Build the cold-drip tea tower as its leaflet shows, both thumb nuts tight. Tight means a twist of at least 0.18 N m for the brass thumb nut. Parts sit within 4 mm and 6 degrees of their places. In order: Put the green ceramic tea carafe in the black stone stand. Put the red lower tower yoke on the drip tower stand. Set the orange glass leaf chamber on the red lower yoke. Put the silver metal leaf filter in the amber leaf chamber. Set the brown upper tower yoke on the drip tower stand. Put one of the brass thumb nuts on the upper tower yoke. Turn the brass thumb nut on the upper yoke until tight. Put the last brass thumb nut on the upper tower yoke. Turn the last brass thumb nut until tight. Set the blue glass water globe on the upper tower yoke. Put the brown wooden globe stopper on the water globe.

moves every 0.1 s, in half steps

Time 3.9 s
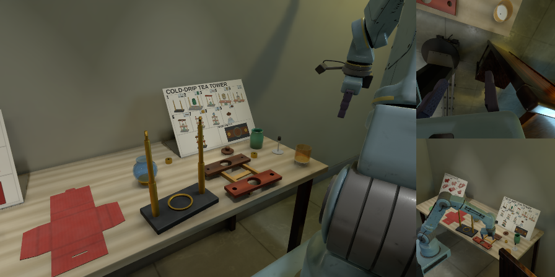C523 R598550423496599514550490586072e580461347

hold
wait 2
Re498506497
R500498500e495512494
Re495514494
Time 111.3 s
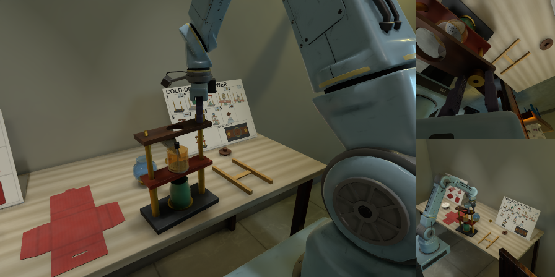C523 R493553410500600500499500600036e521452351

R485500496500386500500e526500518
R485500493500388500500e527500517
R489500491500388500500
R491500487500388500500
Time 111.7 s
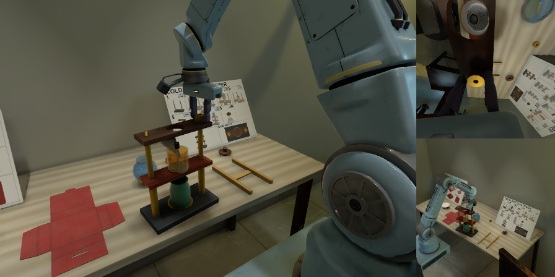C523 R489553408500600500417500555036e526452354

R492500486500386500500
R497500485502386499500
R500500483502386499500
R503500483500388500500
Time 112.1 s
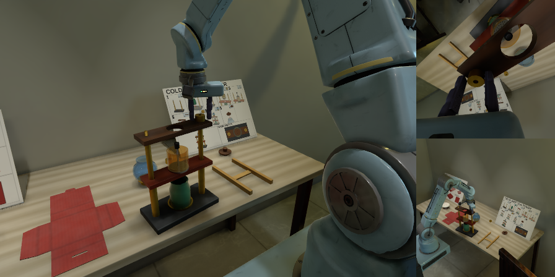C523 R489553404500600500404500472036e531452356

R507500485500388500500e534502513
R509500489500386500500
R513500491500388500500
R514502492500392500500
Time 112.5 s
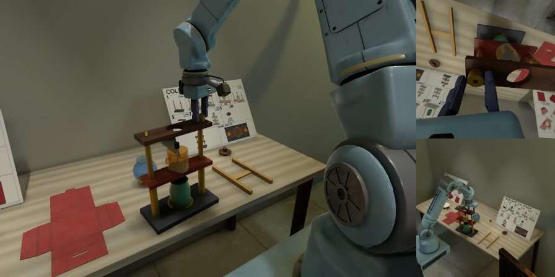C523 R491553402499600500459500409036e539452358

R514500495502394499500
R516500498502392499500
R516500501500392500500
R514500505499396498500e538514522
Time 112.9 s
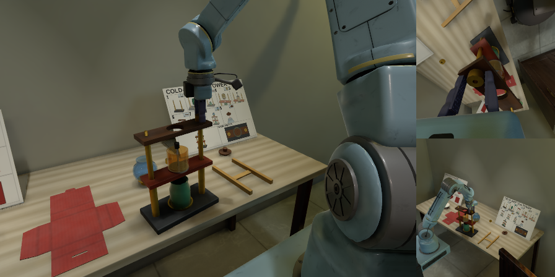C523 R494553402500600500539500408036e545453360

R513500508499396498500
R511500512500398500500
R508500511500398500500
R507500513500398500500
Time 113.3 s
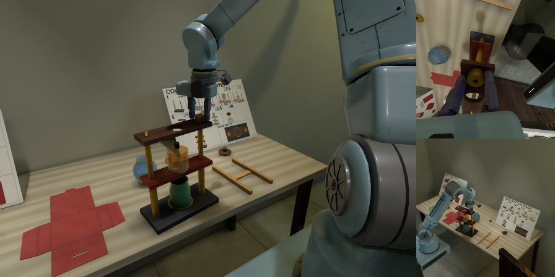C523 R496553404500600500593500463036e553457365

R505502514498398501500
R501502514497396500500e550546548
R498502514499390498500e571578574
R496500515500402500500e560576565
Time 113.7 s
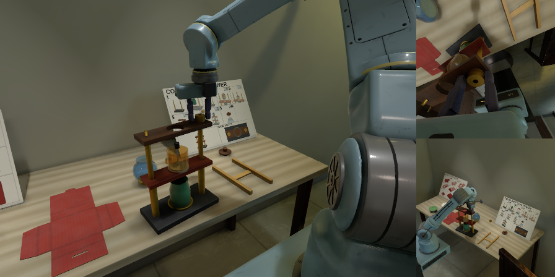C523 R497553407500600500591500541036e564467376

R491500509500424500500e526544536
R490500500500452500500e502518513
R496500501500480500500
hold
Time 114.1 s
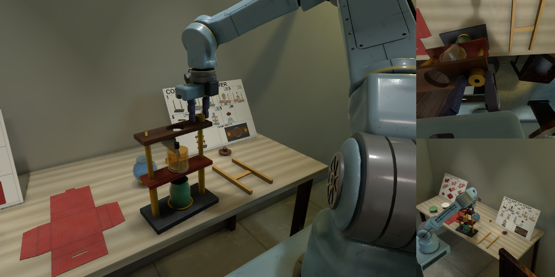C523 R495553408500600500575500566036e567473381

hold
hold
R500500497500524500465
R503500493500552500500
R503502488500580500500e467450462
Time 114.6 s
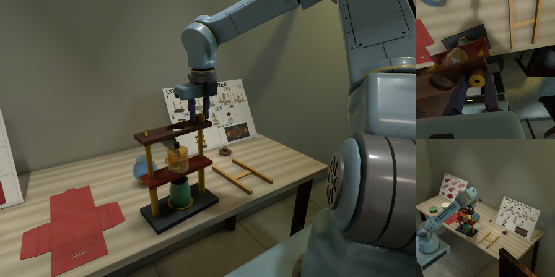C523 R495553407500600500586500550027e566472380

R502502486500600500500e435420434
R501500487500606500500e435432438
R498500487500606500500
R496500488500604500500
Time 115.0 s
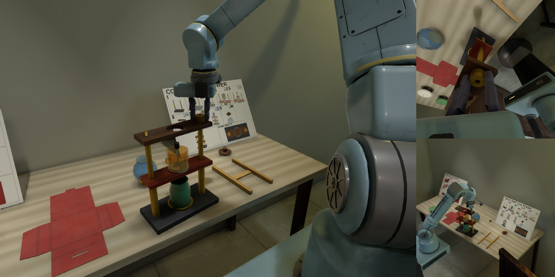C523 R496553405500600500597500475026e555458368

R495500489500604500500
R493500490500604500500
R491500491500606500500
R488500494500608500500
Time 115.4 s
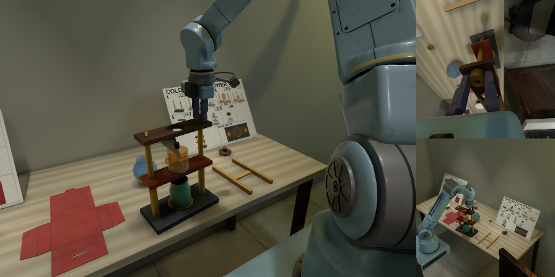C523 R494553403500600500550500413026e548454363

R488500497500608500500
R487500499500606500500
R488500501500608500500e471496487
R488500504500608500500e472498488
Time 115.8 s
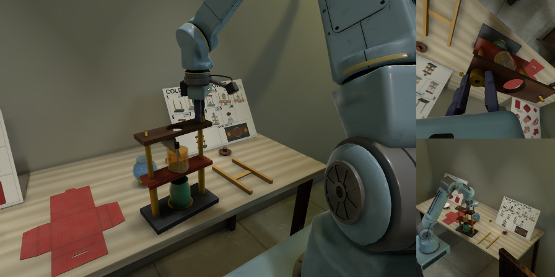C523 R492553402500600500479500402026e540452359

R490500507500610500500e470498490
R491500509500612500500e470498490
R493500510500614500500
R495500511500612500500
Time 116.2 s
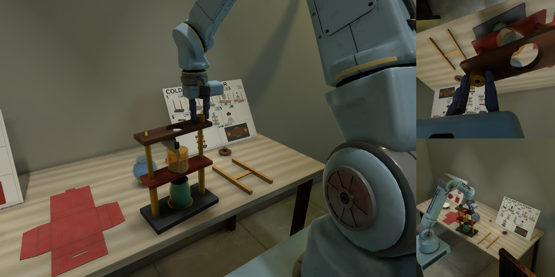C523 R490553404500600500408500461026e533452356

R498500511500612500500
R501500512500612500500
R505500511500614500500
R507500510500612500500
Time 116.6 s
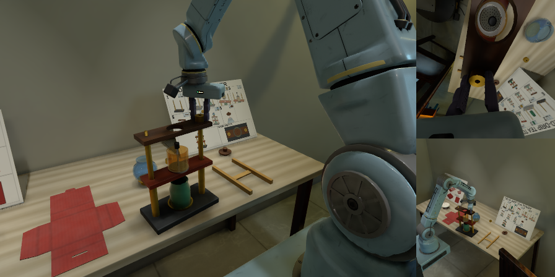C523 R490553407500600500410500545026e527452354

R509500509500612500500
R511500505500612500500e484498492
R512500503501614502500
R513500501501614502500
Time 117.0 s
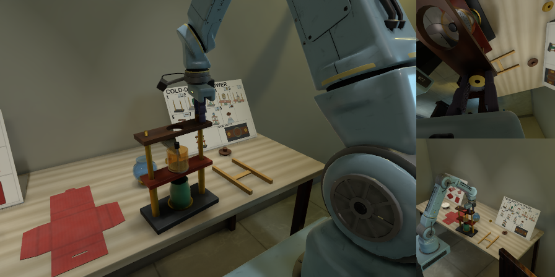C523 R492553409500600500476500597026e523452352

R513500498500612500500
R512500496500612500500
R511500492500612500500
R509500491500604500500
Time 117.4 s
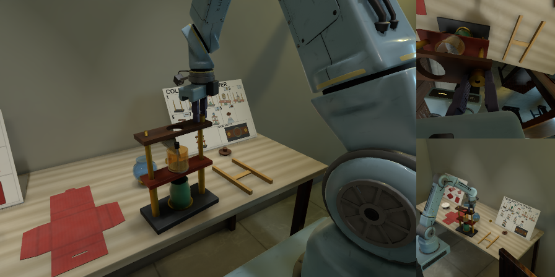C523 R495553408500600500558500581026e517452348

R506500491500582500500
R504500495500546500510
R504500502500500500509
R502500506500460500500
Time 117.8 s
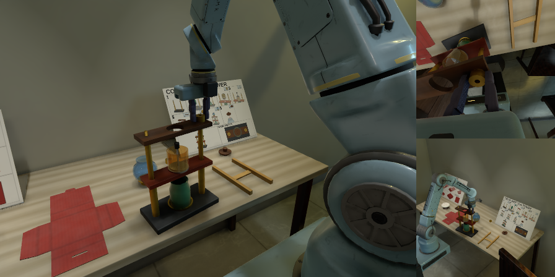C523 R496553408500600500583500556034e515452346

R497500510500430500500
R491500509500414500500e526500518
R489500505500410500500
R489498505500410500500
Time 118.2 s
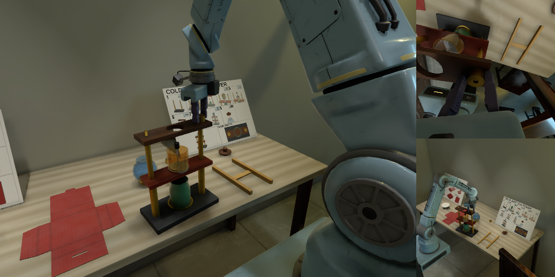C523 R494553409500600500536500593036e519452350

R487500502500410500500
R487500499500418500500
R492500496500436500500
R495500494500456500500
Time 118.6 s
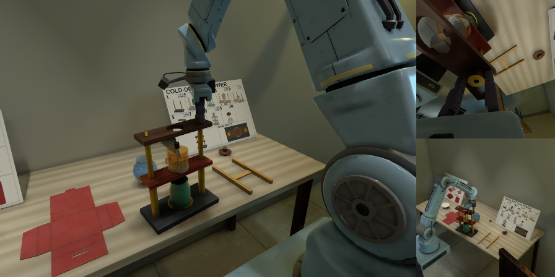C523 R492553409500600500476500597036e522452352

R499500496500480500500
hold
hold
R500500497500518500465
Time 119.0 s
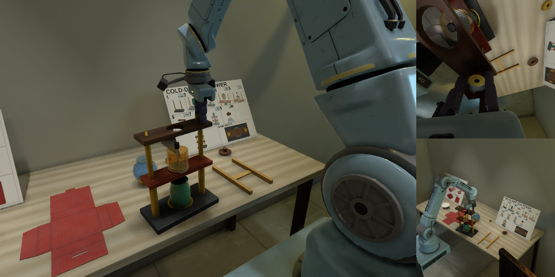C523 R492553409500600500467500594036e523452352

R503500498500534500500
R506500498500544500500
R508500497498552501500
R508500497498552501500
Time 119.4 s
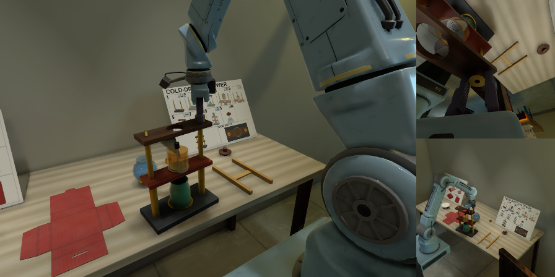C523 R492553409500600500497500600027e521452351

R506500498500546500500
R505500496500544500500
R505500496500544500500
R500500500500496500500
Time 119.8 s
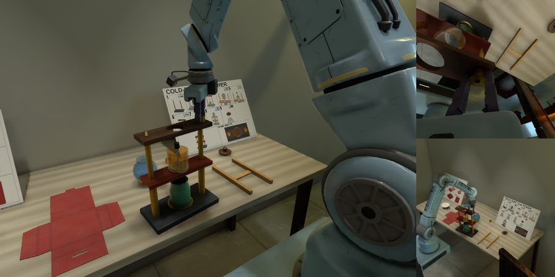C523 R494553409500600500528500596027e519452349

hold
hold
hold
hold
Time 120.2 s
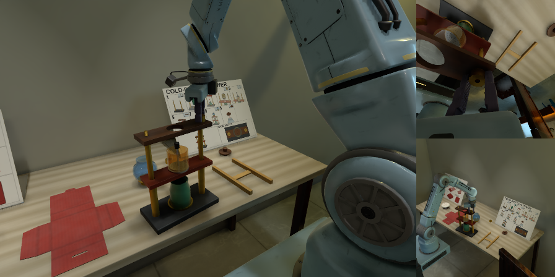C523 R493553409500600500520500598026e520452350

R502500499500512500500
R503500498500526500500
R503500498500530500500
R503500498500526500500
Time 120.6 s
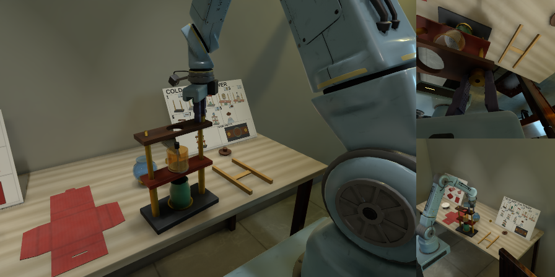C523 R494553409500600500534500594027e519452349

R502500499500516500500
R500500497500508500500
hold
hold
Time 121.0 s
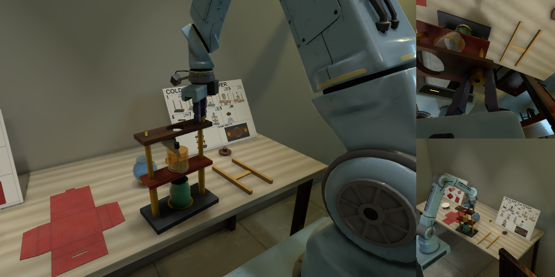C523 R494553409500600500539500592027e518452349

R499500498500502500514
hold
hold
hold
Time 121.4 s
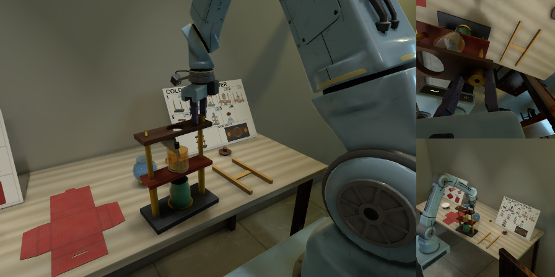C523 R494553409500600500539500592041e518452349

hold
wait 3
R500490500
R501476504500498500509
R500454510500488500500
